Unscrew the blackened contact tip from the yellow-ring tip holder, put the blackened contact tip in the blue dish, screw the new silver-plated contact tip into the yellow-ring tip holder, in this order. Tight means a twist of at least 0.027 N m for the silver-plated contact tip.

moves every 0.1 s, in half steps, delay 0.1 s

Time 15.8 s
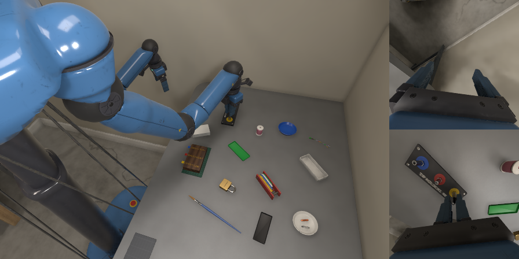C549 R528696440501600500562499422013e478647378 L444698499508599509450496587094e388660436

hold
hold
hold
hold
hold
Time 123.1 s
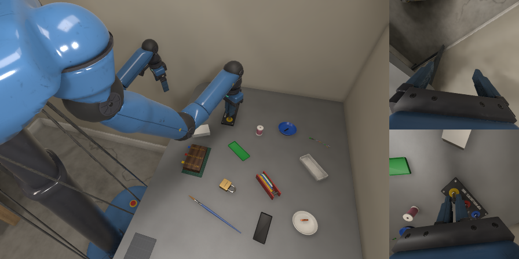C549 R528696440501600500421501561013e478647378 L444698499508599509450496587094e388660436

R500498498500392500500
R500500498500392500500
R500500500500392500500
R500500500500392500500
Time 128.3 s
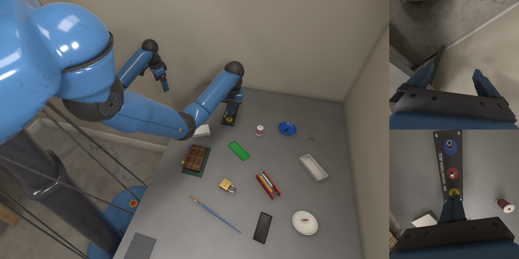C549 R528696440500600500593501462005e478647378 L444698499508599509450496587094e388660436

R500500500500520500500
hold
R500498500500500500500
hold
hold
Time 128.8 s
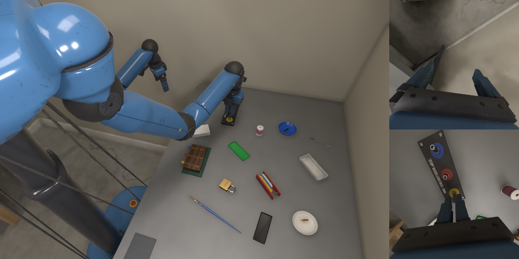C549 R528696440500600500589501454013e478647378 L444698499508599509450496587094e388660436

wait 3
R500496500
R500490500500500500527
R500476500
R498462498
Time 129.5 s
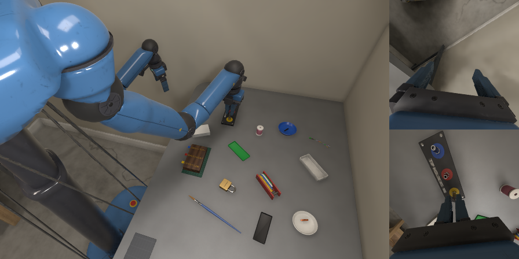C549 R528693440500600500589501454013e478647379 L444698499508599509450496587094e388660436

R495448495505500497500
R492438490510500492500
R489436484514500488500
R487440483517500487500
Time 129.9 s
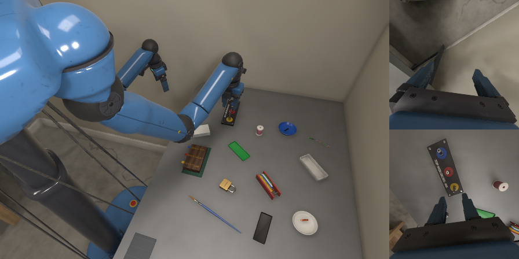C549 R527681438505600507589499454040e476649375 L444698499508599509450496587094e388660436

R488458488512500490500
R493480493507500495500
R498494498
hold
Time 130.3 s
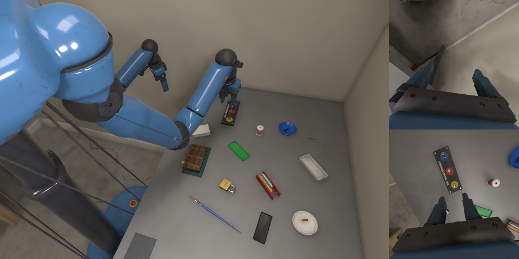C549 R525675436510598514589497454040e473652372 L444697499508599509450496587094e388660436

hold
hold
hold
hold
hold
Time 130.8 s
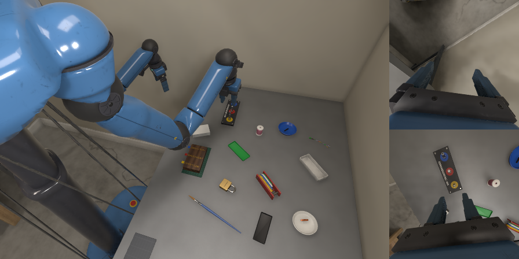C549 R525675436510599514589497454040e473652372 L444698499508599509450496587094e388660436

hold
hold
hold
hold
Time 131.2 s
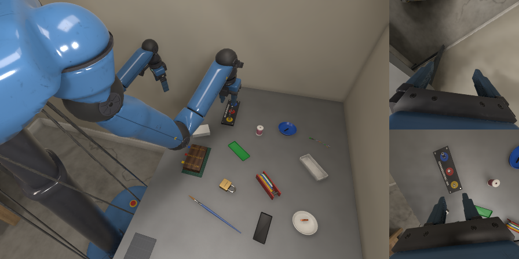C549 R525675436510599514589497454040e473652372 L444698499508599509450496587094e388660436

hold
hold
hold
hold
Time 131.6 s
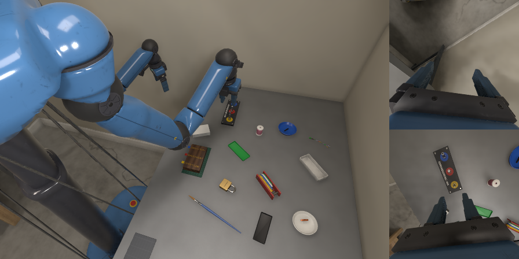C549 R525675436510599514589497454040e473652372 L444698499508599509450496587094e388660436

done
